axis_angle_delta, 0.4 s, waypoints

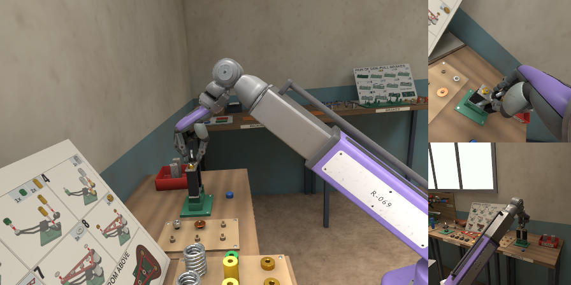R 551 -312 966, 0 0 -100, 96 -29 0, 15, tips 15 32 122, 24 63 123, 6 61 122, -8 29 64, -17 31 57. Base. Camera 632 365 1181, -20 -94 -26, -97 23 -9

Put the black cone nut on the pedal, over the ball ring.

position: 0.0 0.0 0.0; gripper: 2.0; thumb: 0.0 -0.2 0.0; index: 0.0 0.2 0.0; middle: 0.0 0.3 0.0; ring: 0.0 0.0 0.0; little: 0.1 0.0 0.1
base: 0.0 0.0 0.0
